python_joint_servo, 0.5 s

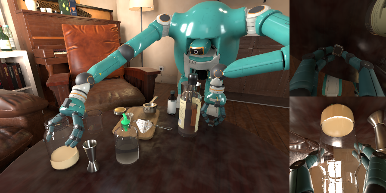R joints 84 44 -34 34 -109 28 72, 831 -350 96, 75 13 -64, -17 99 0, 77, tips 0 -45 145, 12 51 147, -12 47 147. L joints 95 52 -92 119 -122 72 11, 372 104 33, 0 0 -100, 7 -100 0, 17, tips 0 17 145, 12 -18 147, -12 -14 146. Torso joints 240. Camera 1090 85 402, -85 -40 -35, -42 91 -1
right.servo_j([1.470, 0.760, -0.587, 0.590, -1.896, 0.480, 1.258])
right.gripper.move(0.077)
right.move_thumb(0.000, -0.045, 0.145)
right.move_index(0.012, 0.051, 0.147)
right.move_middle(-0.012, 0.047, 0.147)
left.servo_j([1.659, 0.907, -1.608, 2.085, -2.134, 1.256, 0.186])
left.gripper.move(0.017)
left.move_thumb(0.000, 0.017, 0.145)
left.move_index(0.012, -0.018, 0.147)
left.move_middle(-0.012, -0.014, 0.146)
torso.move(0.240)

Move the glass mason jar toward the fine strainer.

right.servo_j([1.427, 0.852, -0.618, 0.801, -2.018, 0.537, 1.477])
right.gripper.move(0.062)
right.move_thumb(0.000, -0.013, 0.138)
right.move_index(0.012, 0.023, 0.144)
right.move_middle(-0.012, 0.019, 0.143)
left.servo_j([1.744, 1.130, -1.456, 2.205, -1.925, 1.225, 0.295])
left.gripper.move(0.001)
left.move_thumb(0.000, 0.013, 0.144)
left.move_index(0.012, -0.012, 0.145)
left.move_middle(-0.012, -0.013, 0.145)
